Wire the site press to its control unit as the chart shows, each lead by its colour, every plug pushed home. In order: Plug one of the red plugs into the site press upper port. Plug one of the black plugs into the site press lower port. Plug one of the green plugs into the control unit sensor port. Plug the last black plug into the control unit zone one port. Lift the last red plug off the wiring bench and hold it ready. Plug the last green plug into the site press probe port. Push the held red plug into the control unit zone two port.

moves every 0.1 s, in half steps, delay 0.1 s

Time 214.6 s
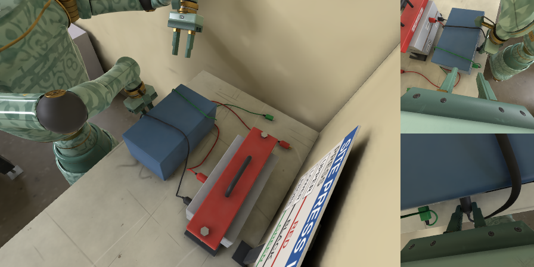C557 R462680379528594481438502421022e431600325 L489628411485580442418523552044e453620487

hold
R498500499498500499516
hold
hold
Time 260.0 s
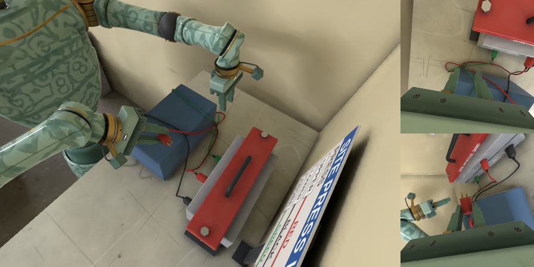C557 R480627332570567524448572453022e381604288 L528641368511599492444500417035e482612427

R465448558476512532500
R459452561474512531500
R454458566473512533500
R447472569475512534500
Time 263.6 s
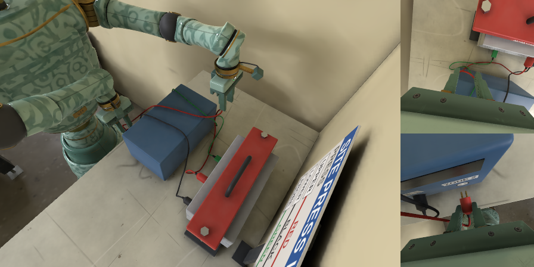C557 R442680364525595479438499422022e404599314 L528641368511599492444500417035e483613427

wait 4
R500500500
R502500497
R504498493
R505498491500498500500
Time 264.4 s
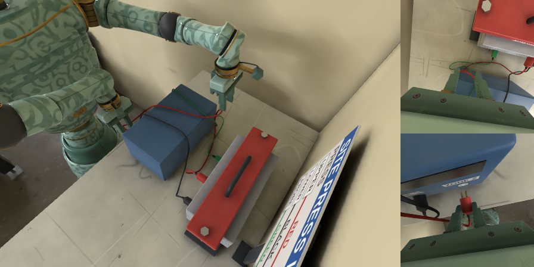C557 R442680363525594479438499421022e404599314 L528641368511599492444500417035e483613427

R504498493
R504500493
R506500494
R507500492
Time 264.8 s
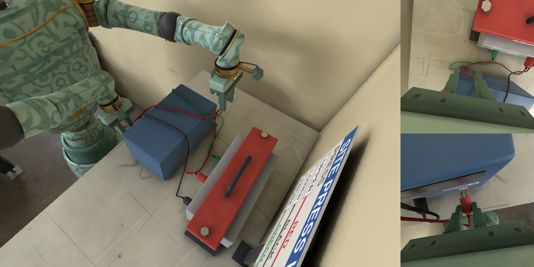C557 R443680362525595479439499421022e403598313 L528641368511599492444500417035e483613427

R509498493
R509498493
R510498492
R510500492
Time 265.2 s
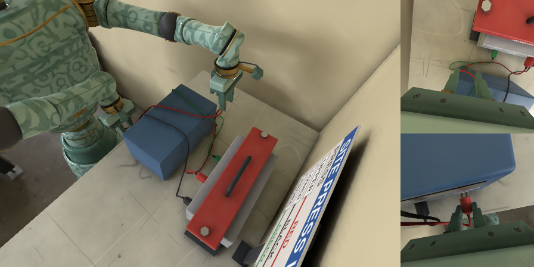C557 R445680360525595479439499421022e403598313 L528641368511599492444500417035e483613427

R512500491
R512500491
R513500489
R517500487
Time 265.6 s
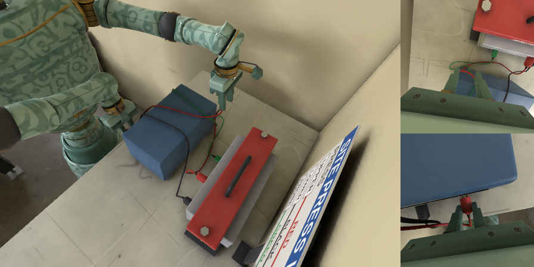C557 R446680359524595479439498421022e403598312 L528641368511599492444500417035e482613427

R518502485
R521502485
hold
R518500485
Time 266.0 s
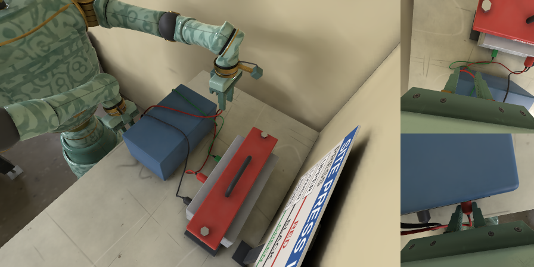C557 R447680359524595480439498421022e402599312 L527641369511599492444500417035e482613427

R516500489
R512500491
R509500493
R505500496
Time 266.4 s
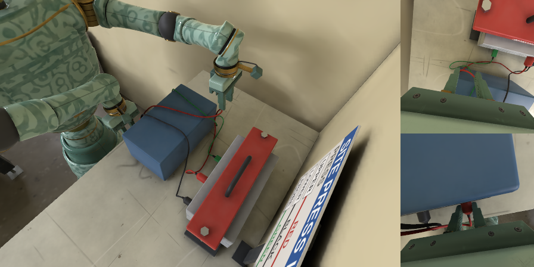C557 R447680359523595480439498421022e402599312 L528641368511599492444500417035e482613427

R501500498
R499500502
hold
hold
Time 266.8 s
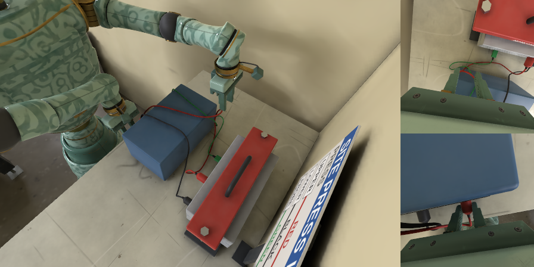C557 R447680359524595479439498421022e403598312 L528641368511599492444500417035e483613427

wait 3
R498500503
hold
hold
R499498502500500500500
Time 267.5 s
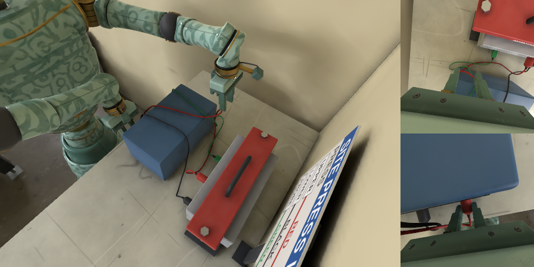C557 R447680359525594479439498421022e403598312 L528641368511599492444500417035e483613427

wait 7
R499498502500500500516
hold
hold
R498500499
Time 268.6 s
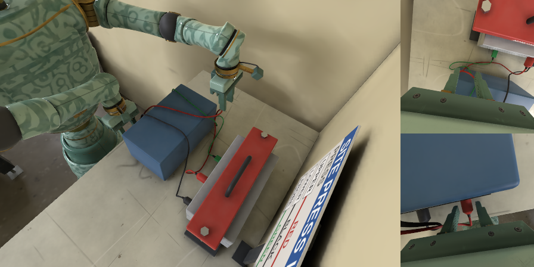C557 R447680359524595479439498421038e403598313 L528641368511599492444500417035e483613427

hold
hold
R499494502 L499496502500500500514
R489466510 L494486506
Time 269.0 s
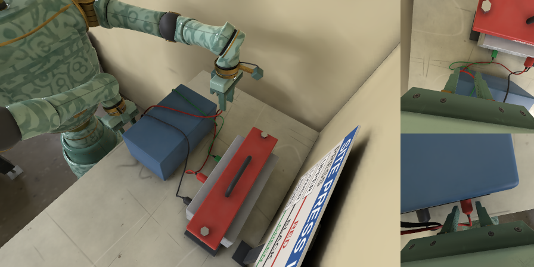C557 R447680359525595479439498421038e403598313 L528641368511599492444500417035e483613427

R480432518 L491472511500500500524
R472400523 L488460516
R470382526500500500507 L485454517500500500517
R471376525 L485454517
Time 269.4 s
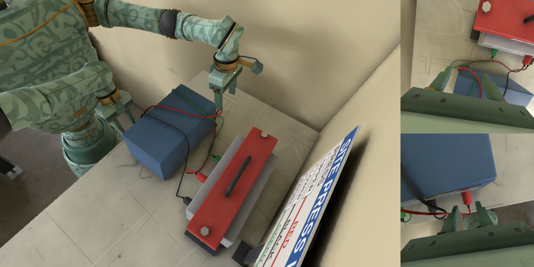C557 R443668362525594479439498421038e401590313 L527636370511599492444500417070e483610429

R477376519500500500540 L487456518500500500514
R486386512500500500540e471440506 L488462516
R493398508499500502535 L490468513500500500509
R498420503 L492474509
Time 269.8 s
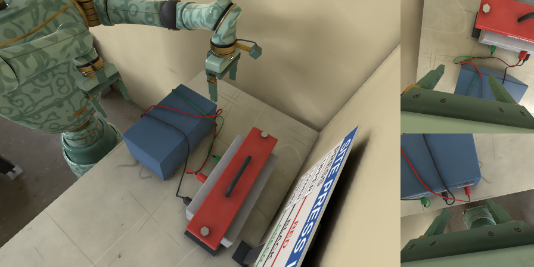C557 R439640366526594479439499421100e393572314 L524627374511599492444500417110e484604434

R500440500 L493478508
R498466499 L495486504
hold
R500498500
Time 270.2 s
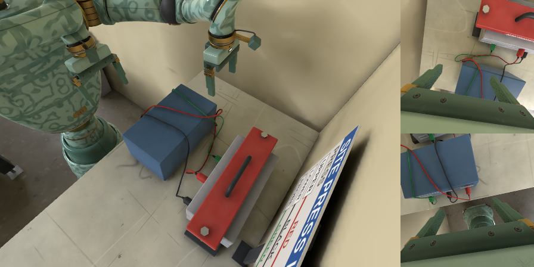C557 R438629366525595479439498421110e391567315 L523623375511599492443500418110e484602435

hold
L499498502
hold
hold
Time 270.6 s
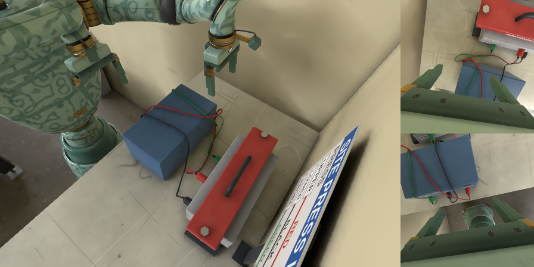C557 R439629366525595479439498421110e391567315 L523623375511599492443500418110e484602435

R498500499
hold
hold
R500498500
